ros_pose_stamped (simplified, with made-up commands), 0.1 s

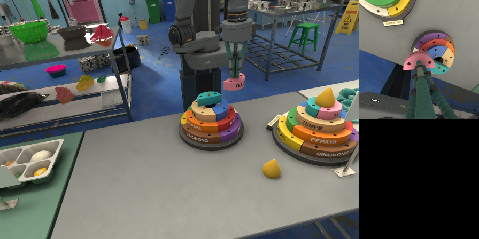R 420 12 242, -1 2 -100, 94 -35 -1, 7. Base. Camera 1135 -306 582, -81 9 -57, 18 98 -10
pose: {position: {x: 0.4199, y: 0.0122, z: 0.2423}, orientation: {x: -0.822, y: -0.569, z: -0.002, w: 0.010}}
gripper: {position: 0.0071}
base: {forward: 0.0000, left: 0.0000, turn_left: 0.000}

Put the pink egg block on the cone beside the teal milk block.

pose: {position: {x: 0.4343, y: -0.0357, z: 0.2431}, orientation: {x: -0.879, y: -0.476, z: -0.001, w: 0.004}}
gripper: {position: 0.0000}
base: {forward: 0.0000, left: -0.0002, turn_left: 0.000}
